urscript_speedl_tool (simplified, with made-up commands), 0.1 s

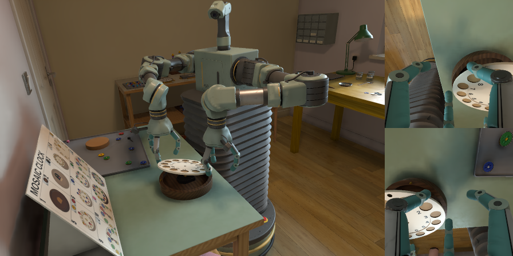R -142 482 907, 0 100 0, 21 0 98, 80, tips 0 -48 147, 41 24 147, -41 24 147. L 58 484 800, 0 100 0, -71 0 -71, 80, tips 0 48 147, 42 -24 147, -41 -24 147. Base. Camera 1368, -2 39 92, 100 6 0

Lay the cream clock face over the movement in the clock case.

right: speedl(in_tool([-0.002, 0.011, 0.009, 0.01, -0.02, 0.09]), a=5)
right: rq_move(109)
right: set_thumb([0.000, 0.000, 0.000])
right: set_index([0.000, 0.000, 0.000])
right: set_middle([0.000, 0.000, 0.000])
left: speedl(in_tool([-0.001, 0.005, 0.005, 0.02, 0.00, 0.09]), a=5)
left: rq_move(109)
left: set_thumb([0.000, 0.000, 0.000])
left: set_index([0.000, 0.000, 0.000])
left: set_middle([0.000, 0.000, 0.000])
set_base([0.000, 0.000, 0.00])
